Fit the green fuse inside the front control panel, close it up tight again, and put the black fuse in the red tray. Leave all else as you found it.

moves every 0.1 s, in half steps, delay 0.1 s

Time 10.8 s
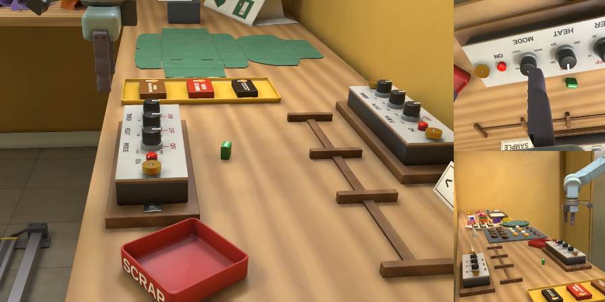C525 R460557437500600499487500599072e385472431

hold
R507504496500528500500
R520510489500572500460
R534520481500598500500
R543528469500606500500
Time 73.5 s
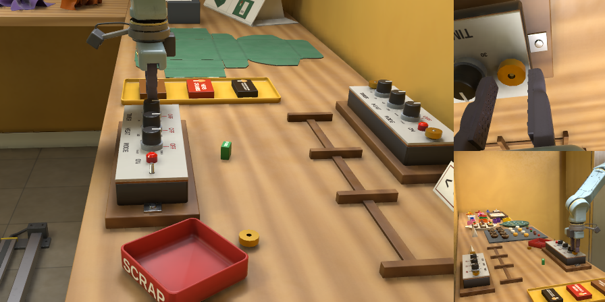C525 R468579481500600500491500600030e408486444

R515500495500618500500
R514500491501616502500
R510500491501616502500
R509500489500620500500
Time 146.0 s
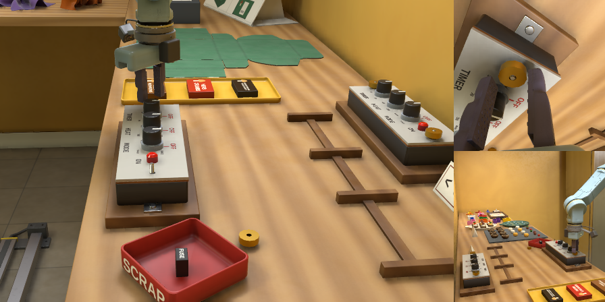C525 R471580481500600500549500587031e406486453

R484500503500384500500
R485500499499382498500e507496464
R487500494499386498500e507498462
R487500492500390500500e508498466
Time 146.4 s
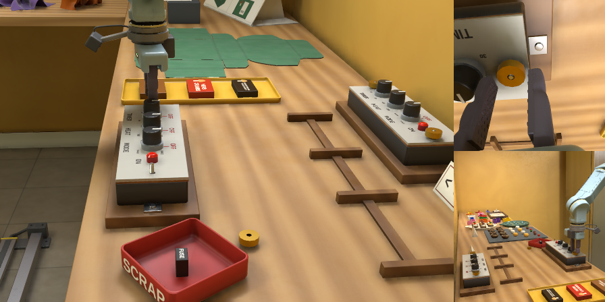C525 R467580481500600500464500593031e407486446

R489500491498388501500e508498468
R492502488499388498500
R494502487500390500500
R496500487500388500500
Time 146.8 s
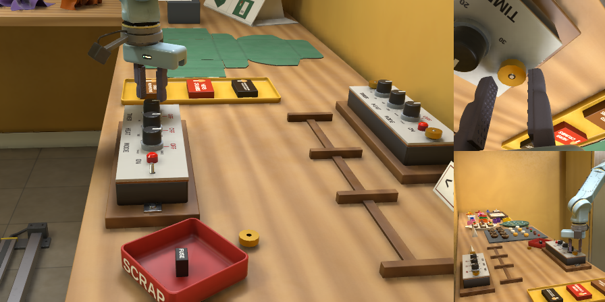C525 R465580479500600500406500535031e409485438

R500500487500392500500
R501500485500392500500
R506500485500392500500
R508502487500394500500
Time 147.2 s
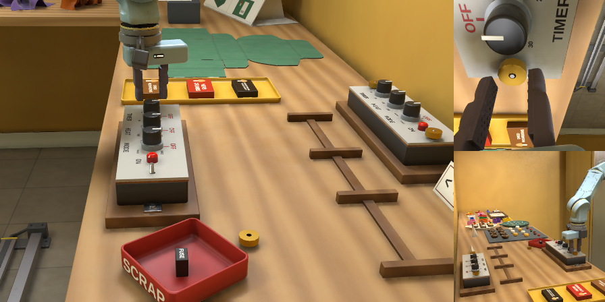C525 R465580476500600500411500454031e411486431

R511506490500394500500
R510510492500404500500
R507510496500444500500
R501506497
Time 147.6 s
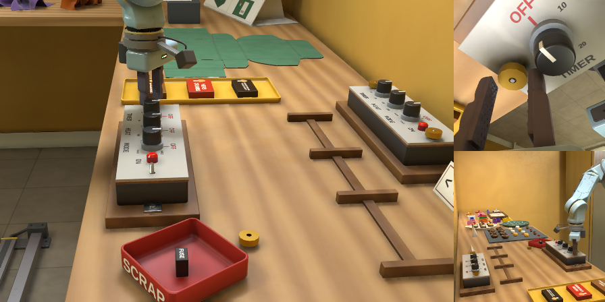C525 R467582474500600500464500407031e415490424

R500504500500498500500
hold
hold
hold
R501498502500500500488
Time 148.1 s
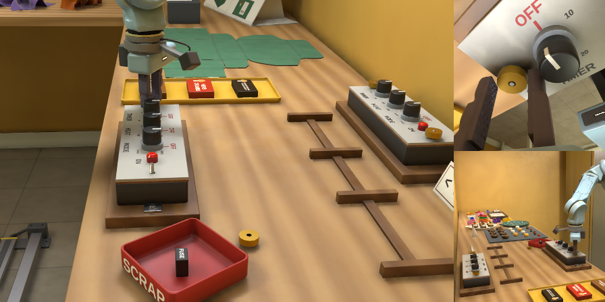C525 R467582474500600500467500406031e416490424

R502498506500508500500
R498500507500544500500
R494500506500584500500
R492500509500604500500
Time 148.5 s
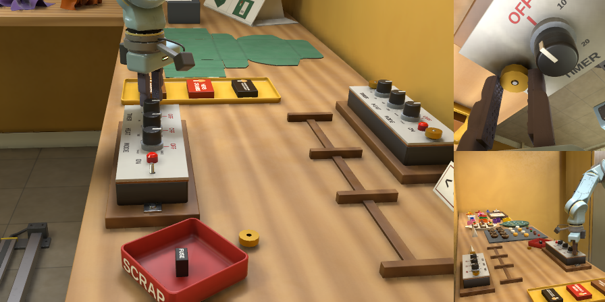C525 R467582475500600500447500415025e416490425

R492500509500608500500
R495500510500606500490
R497500511500610500500
R499500511500608500500e490496528
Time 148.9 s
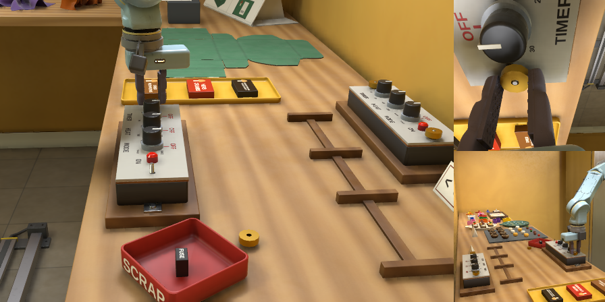C525 R466582477500600500402500481025e412487432

R501500510500608500500
R506500511500612500500
R507500508500614500500
R506500506500602500500
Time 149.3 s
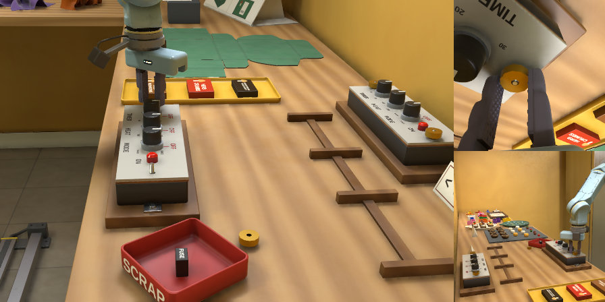C525 R466582479500600500420500560024e410486439

R506500504500574500500
R504500501501548502500
R503500501501540502500
R503500501500538500500
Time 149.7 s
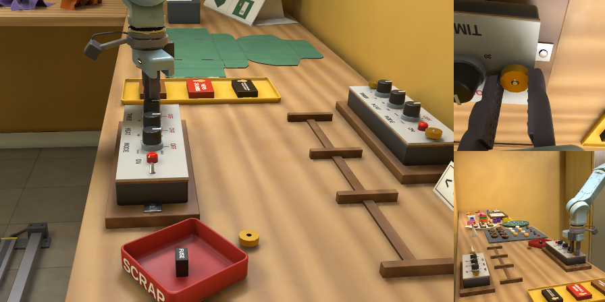C525 R468582480500600500461500592024e409486444

R503500501500538500500
R504500501500544500500
R506500500501570502500
R510500499501600502500
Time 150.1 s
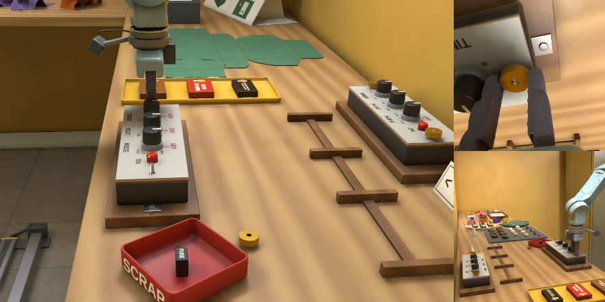C525 R469582480500600500493500600024e408486447

R510500497500616500500
R510500492500620500500
R508500491502616499500
R505500490502612499500
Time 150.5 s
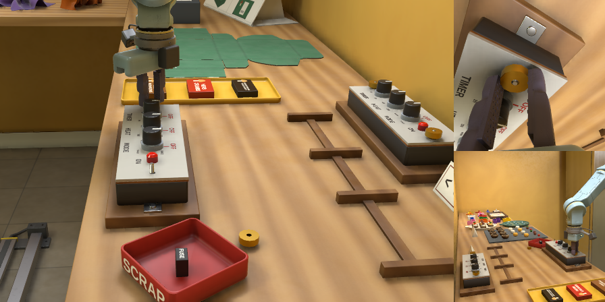C525 R471582479500600500572500569024e406487453

R504500492501584502500
R501500496500556500500
R501500496500542500500
R499500496500540500500
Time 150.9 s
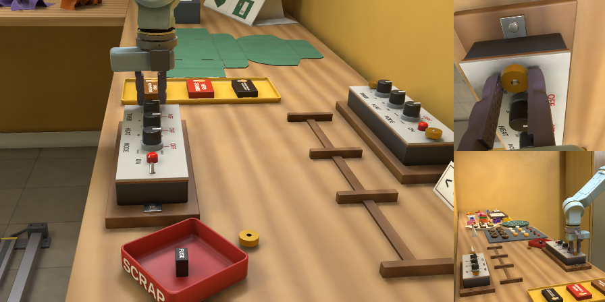C525 R472582478500600500598500520024e405488458

R499500496500538500500
R499500496501540502500
R500500500500490500500
hold
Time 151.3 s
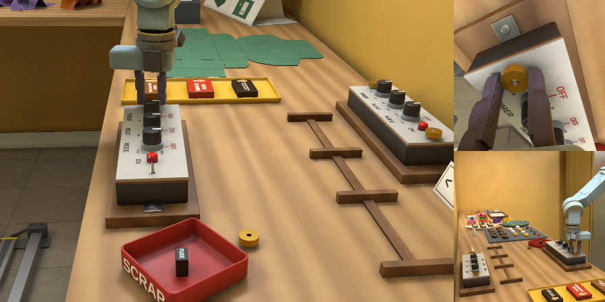C525 R472582477500600500600500495024e404488460

hold
hold
hold
R500500500500508500500
R500500500500514500500
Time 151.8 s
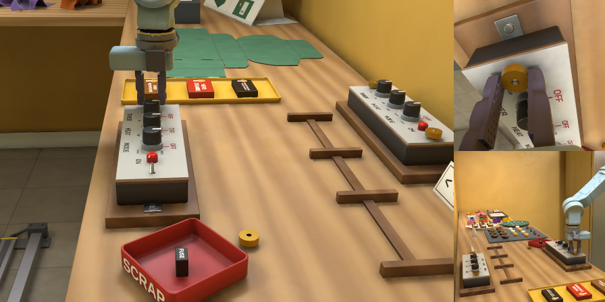C525 R472582477500600500600500505024e404488459

R500500500500512500500
hold
hold
R500500500500502500510
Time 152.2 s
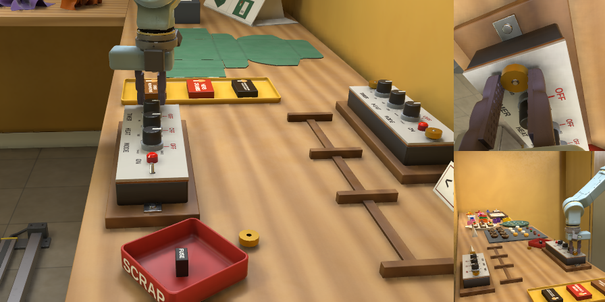C525 R472582477500600500600500500024e404488460

R500500500500502500504
hold
hold
hold
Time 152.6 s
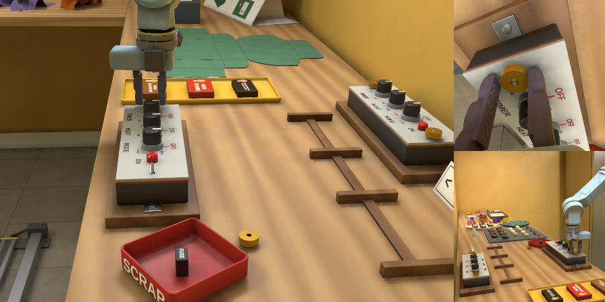C525 R472582477500600500600500499028e404488460

hold
R500482500
R504462499500498500500
R508452491500486500500
R513456477500474500500
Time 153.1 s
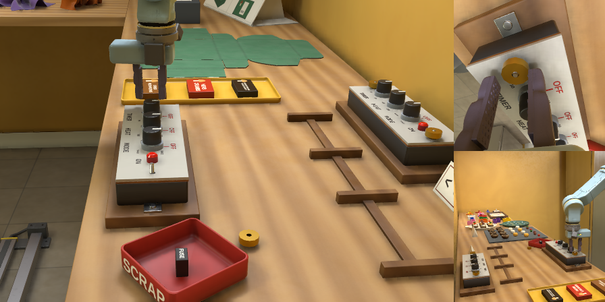C525 R472578477500600500600500499028e403487459

R526470450500460500500
R538486422500452500504
R549502404500450500500
R549508398500448500500
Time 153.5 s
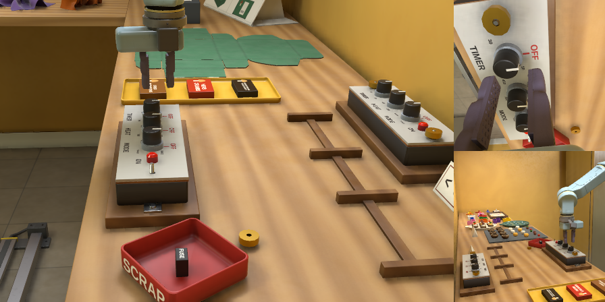C525 R478572466500600500596500527030e405485452

R550514395500446500500
R548518396499448498500
R548522396499448498500
R548524396500448500500
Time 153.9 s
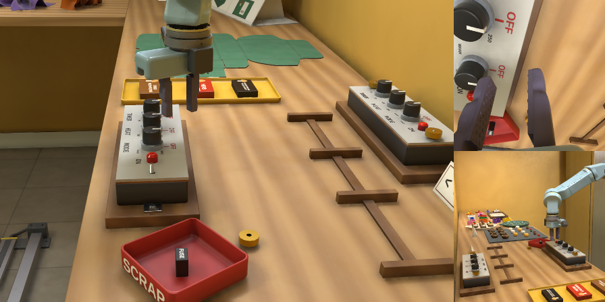C525 R488574444500600500578500562032e414489439

R548526396500448500500
R544528397497448499500
R541532400497448499500
R540536405500448500500
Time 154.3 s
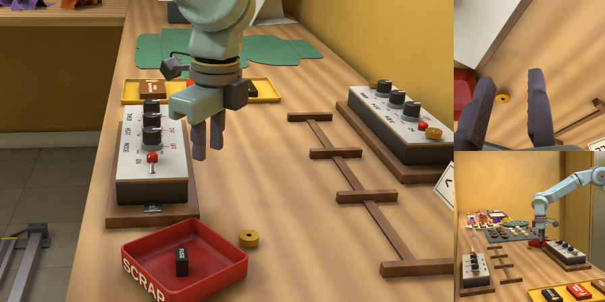C525 R499580421500600500548500588032e423497425

R533534420500448500500
R524530438499448498500
R514522460499448498500
R506518475500452500500
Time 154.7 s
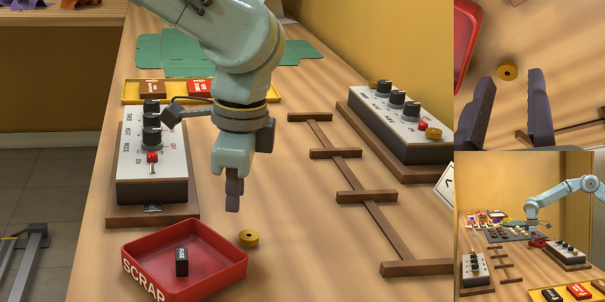C525 R506587403500600500510500599032e430507413

R501510489500470500500
R499502496
hold
hold
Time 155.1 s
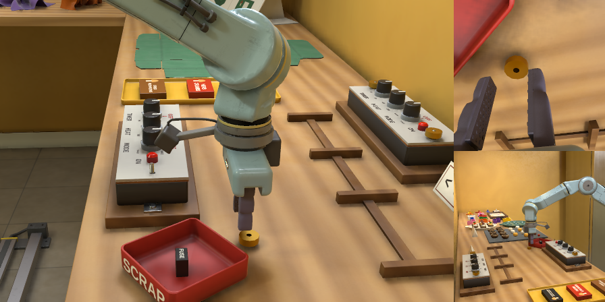C525 R507590400500600500487500599032e431509409

hold
R509512501
R515524501
R515532499
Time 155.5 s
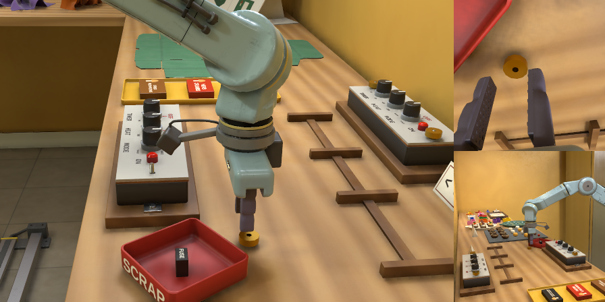C525 R508592400500600500488500599032e431510409

R508530499
R503522497
R501514496
R500504494
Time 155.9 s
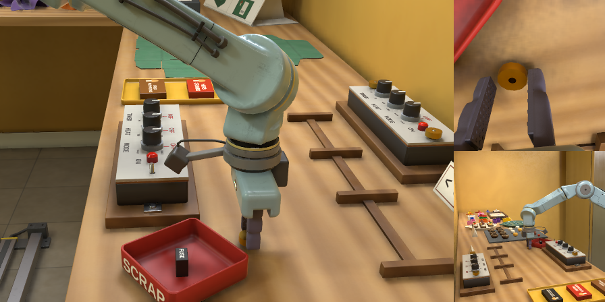C525 R509597400500600500488500599032e434514409

hold
R500500500
R500500500500500500487
hold
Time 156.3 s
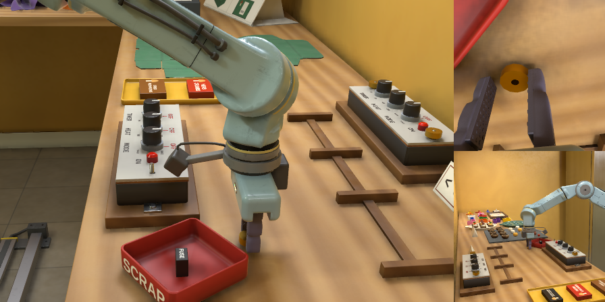C525 R509598399500600500488500599032e434514409

R500500500
hold
R500500500500500500491
hold
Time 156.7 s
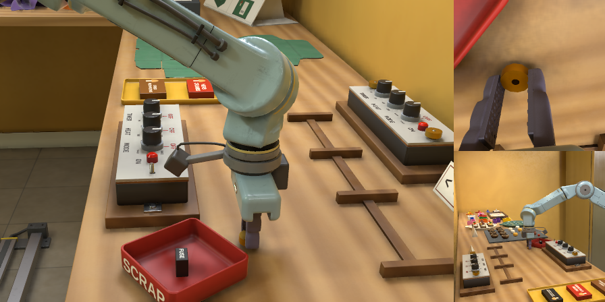C525 R509597399500600500488500599023e434514409

hold
hold
R494482500500460500500
R487462500499420498500
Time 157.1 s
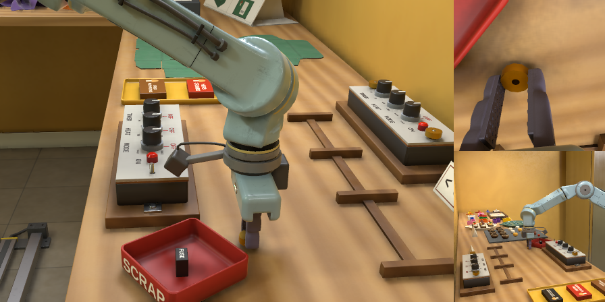C525 R509597399500600500484500599023e434514409

R475436502499402498500
R461422511500396500500
R437426525500396500500
R415442536500396500500
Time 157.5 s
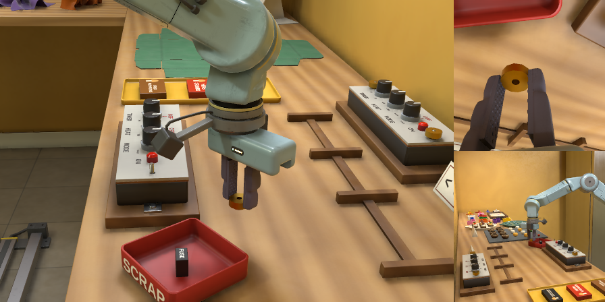C525 R503583401500600500421500562023e427505405

R405464544498394501500e422428486
R407484543498394501500
R423498534500396500500
R439502526501396502500
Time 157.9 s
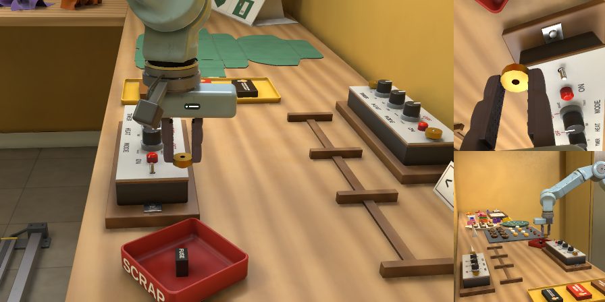C525 R483576409500600499401500487023e411490402

R461502517501396502500
R478502509500402500500
R490502503500440500500
R498502501501478502500
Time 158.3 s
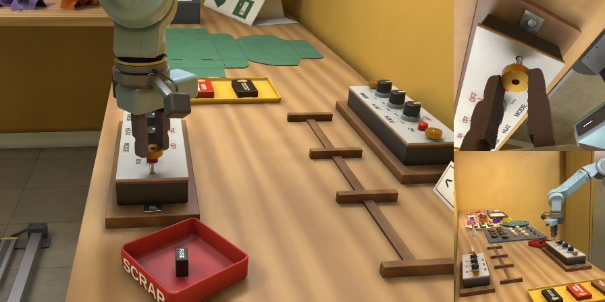C525 R475576413501600500435500424023e404486399

hold
hold
hold
R500506500
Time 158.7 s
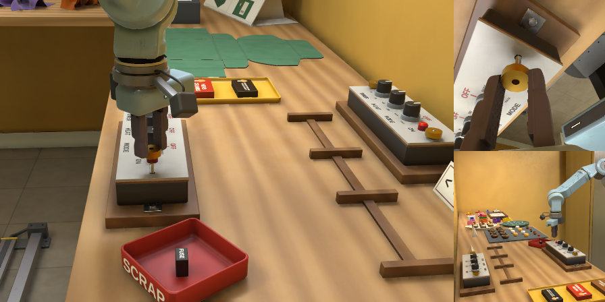C525 R475577413500600500438500421023e404487398

R499512498
R499514498
R500512500
R500512500
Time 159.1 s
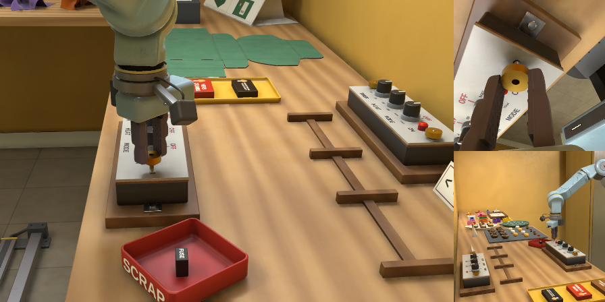C525 R475579413500600500438500421023e405487397

R500512500499500498500
R500510500
R500506500
R500504500
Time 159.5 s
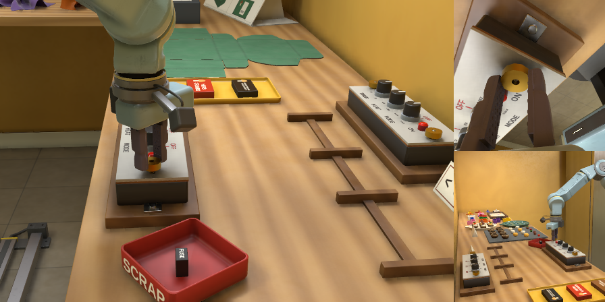C525 R475581413500600500438500421023e406488397

hold
hold
R497502503500544500500
R494502506503590501500
R494502508502606499500
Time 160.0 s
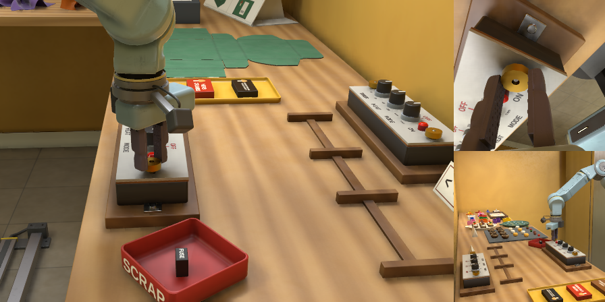C525 R475581413500600500429500430023e406487398

R497502509500608500500
R497502511500610500500
R499502511500608500500
R501502510501608502500
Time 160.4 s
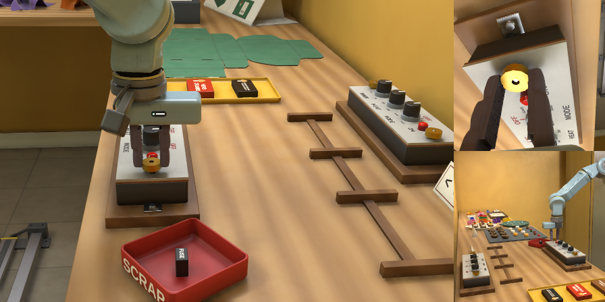C525 R474581415501600500400501503023e406485406

R503502510503610501500
R505502509503614501500
R507502508501614502500
R508502506501612502500
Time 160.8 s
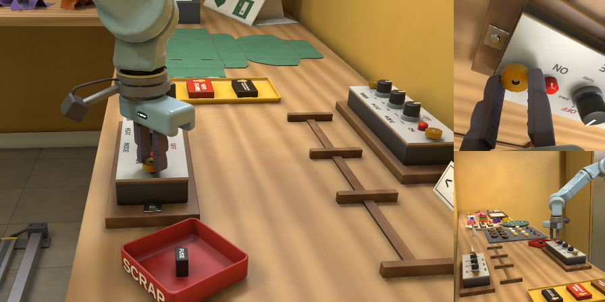C525 R475582417501600500435500576023e407484414

R509502503503614501500
R509502501503614501500
R508502499503616501500
R510502497503616501500
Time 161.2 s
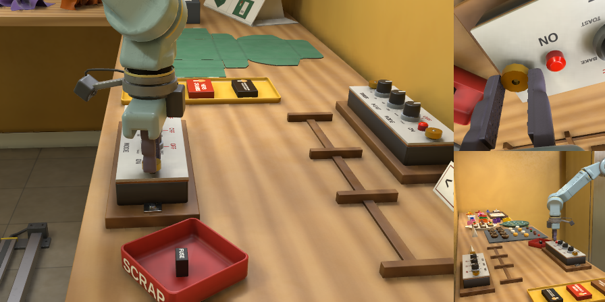C525 R478582418501600499515500599023e409485421

R507502496503620501500
R506502494504618501500
R504502492504620501500
R501502491503618501500
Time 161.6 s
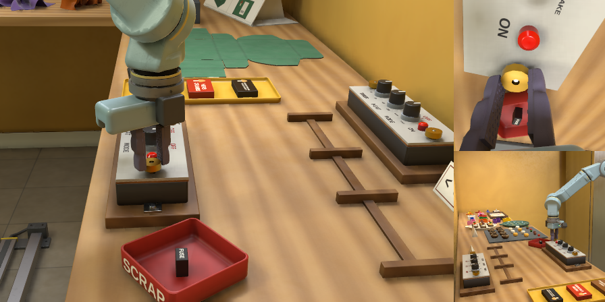C525 R479582416500600499586500551023e411486428

R499502490503618501500e507508523
R497502490503618501500
R495502491503618501500
R493502492503620501500
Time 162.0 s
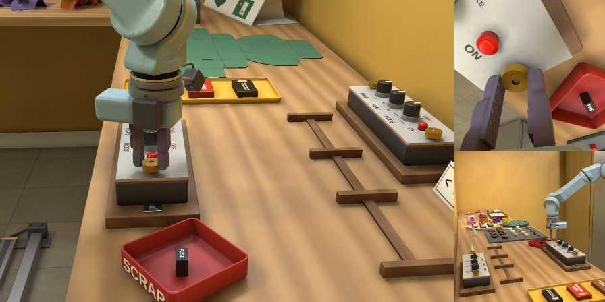C525 R480582414500600500594500465023e412488434

R491502492503618501500
R490502495503608501500
R495502497501564502500
hold
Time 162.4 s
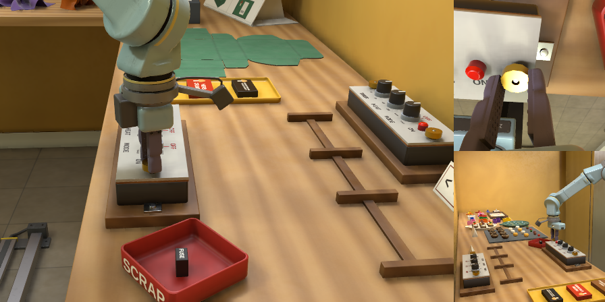C525 R478582412501600500534500406023e413489442

hold
R500502500500498500510
R501502497500500500508
R503500495500492500500
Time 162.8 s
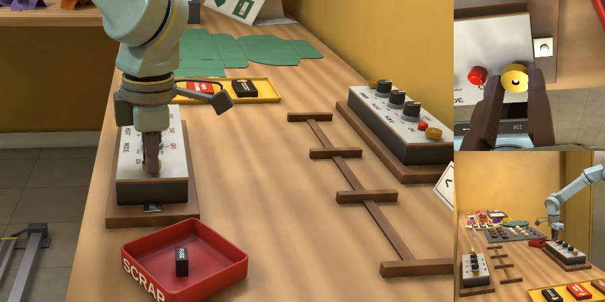C525 R477582412500600500525500403026e413490443

R508494499500450500500
R512490504499404498500
R511490507499386498500
R509492510498384501500
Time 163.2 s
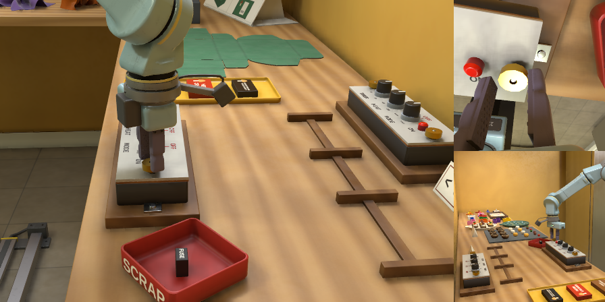C525 R479581412500600500559500419031e413489439

R508496512498384501500
R504498513499382498500
R501500515499382498500
R497500516500382500500
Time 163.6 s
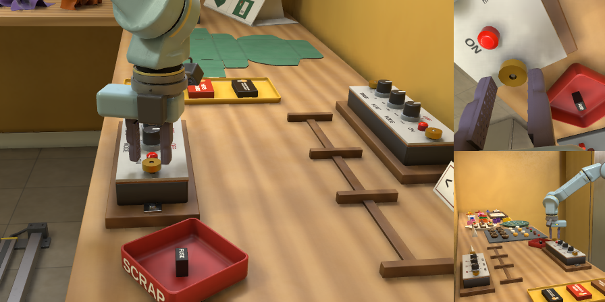C525 R481580414500600500600500494031e412487432

R494500515498382501500
R491500511497380499500
R489500510499382498500
R485500507500384500500
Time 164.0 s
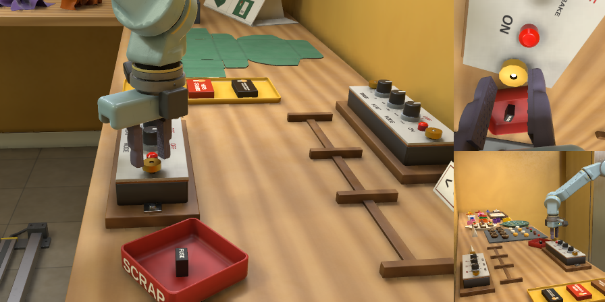C525 R479580417500600500567500575031e410485426

R484500503498386501500
R485500501498386501500
R487500498500388500500
R487500494500388500500
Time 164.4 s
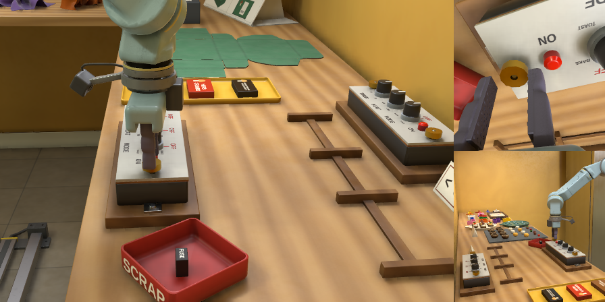C525 R476580418500600500486500599031e407484419

R489500491499390498500
R489500491500390500500e491500459
R492500488500394500500
R496500487500396500500
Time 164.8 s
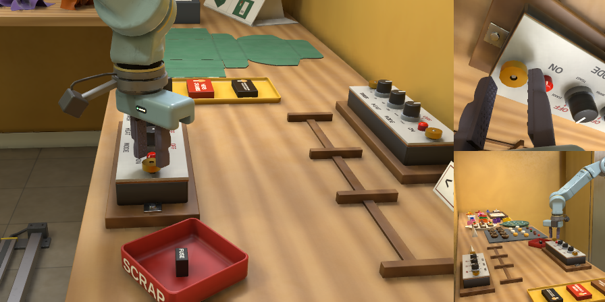C525 R474580417500600500416500555031e405483411

R498500488500394500500
R501500489500394500500
R504502488499394498500
R507506489499392498500
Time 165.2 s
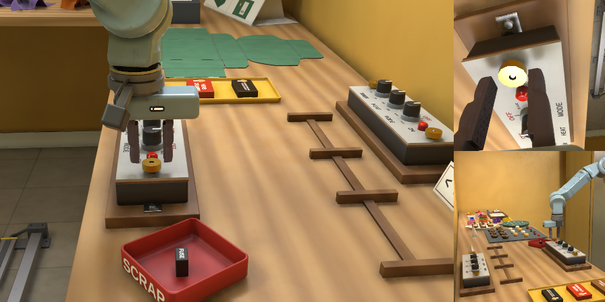C525 R473580414500600500402500478031e404485404

R507508489500402500500
R506508492500440500500
R501508497500478500500
hold
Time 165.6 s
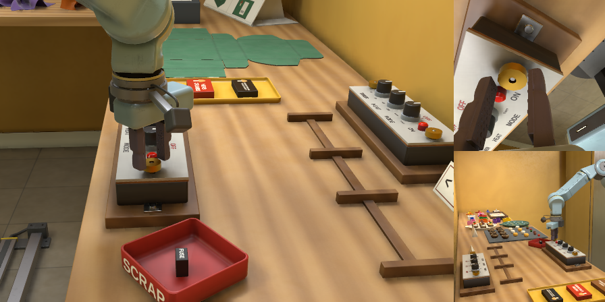C525 R475581412500600500437500423031e405488397

R500502500
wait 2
R501500502500500500488
R504500505500508500500
R501500508500546500500
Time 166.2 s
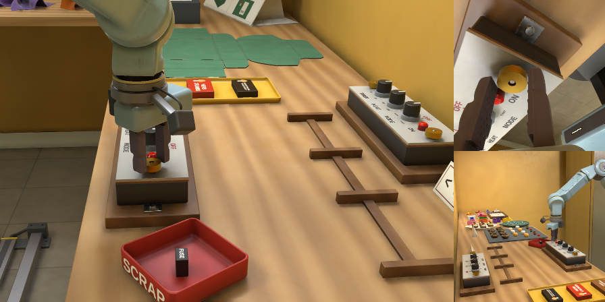C525 R475582412500600500438500421031e406488397

R494500508500586500500
R494500513500604500500
R496500514500608500500
R500500513502608499500
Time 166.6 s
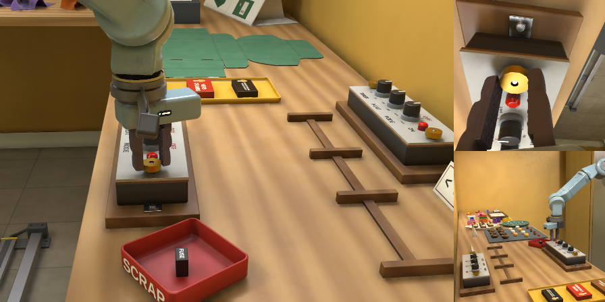C525 R474582414500600500407500464025e406486403

R502500512502608499500
R504500511500608500500
R506500511500608500490
R508498510502610499500
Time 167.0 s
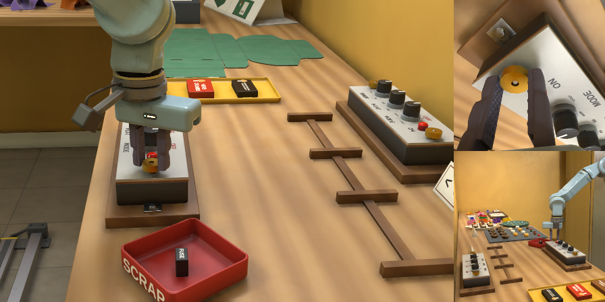C525 R474582416500600500410500544025e406484411

R509498508503614501500
R510498505501612502500
R511498503501612502500
R511498501502612499500
